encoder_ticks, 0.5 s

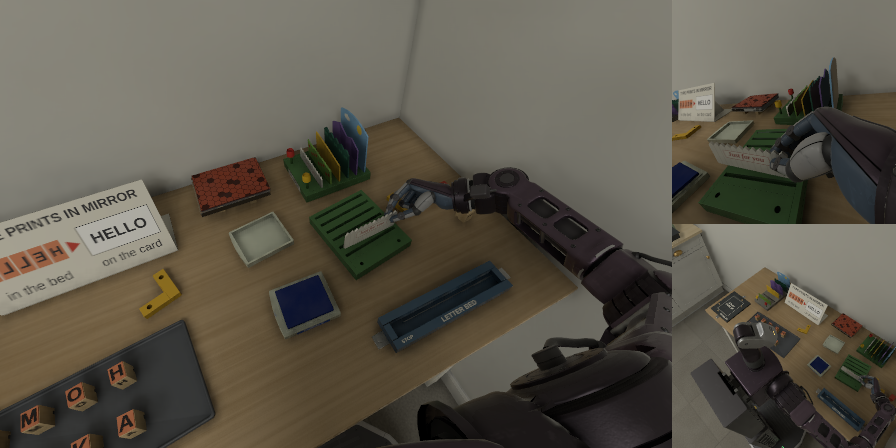R joints 7 60 -14 85 129 -54 -19, 449 -271 65, -11 83 -54, 98 18 9, 0, tips 13 33 104, 20 45 106, 7 43 105, -8 36 47, -19 35 43. Torso joints 718. Base. Camera 120 -30 551, 57 -22 -79, -36 -93 0
2128,2735,1883,3015,3516,1435,1832,0,13,33,104,20,45,106,7,43,105,-8,36,47,-19,35,43,718,0,0,2048

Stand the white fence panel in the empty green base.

2128,2711,1895,2977,3534,1399,1788,0,14,47,99,19,39,103,5,35,101,-8,36,47,-18,36,43,718,0,0,2048
